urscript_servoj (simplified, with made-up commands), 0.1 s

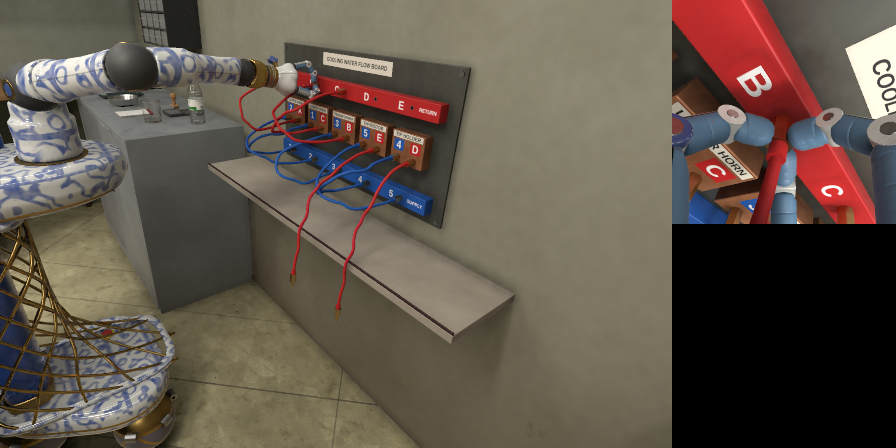R joints 67 77 84 98 20 -30 -34, 768 -165 1126, 98 -1 -18, 8 -86 50, 12, tips 0 -16 132, 10 6 131, -12 7 132. Torso joints 575. Base. Camera 15 -1224 1314, 56 69 -46, 79 -61 4
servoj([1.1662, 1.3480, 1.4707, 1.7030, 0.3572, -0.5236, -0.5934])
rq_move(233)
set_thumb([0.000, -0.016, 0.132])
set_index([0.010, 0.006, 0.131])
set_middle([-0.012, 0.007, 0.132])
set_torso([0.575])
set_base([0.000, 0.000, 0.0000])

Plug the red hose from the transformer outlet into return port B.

servoj([1.1814, 1.3334, 1.4735, 1.7219, 0.3676, -0.5242, -0.5914])
rq_move(231)
set_thumb([0.000, -0.017, 0.131])
set_index([0.011, 0.007, 0.130])
set_middle([-0.013, 0.006, 0.132])
set_base([0.000, 0.000, 0.0003])
